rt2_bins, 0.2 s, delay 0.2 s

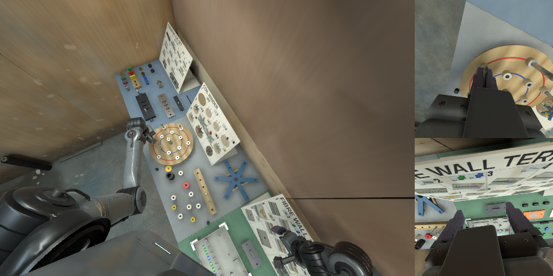R 221 -325 227, 0 0 -100, -50 -87 0, 94. L 342 500 90, 0 0 -100, 93 -37 0, 9. Base. Head 29 68. Camera 210 28 969, 33 18 -93, 48 -88 0

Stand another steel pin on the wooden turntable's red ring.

0 128 128 128 128 128 128 0 128 128 128 128 128 128 179 128 128 128 128 128
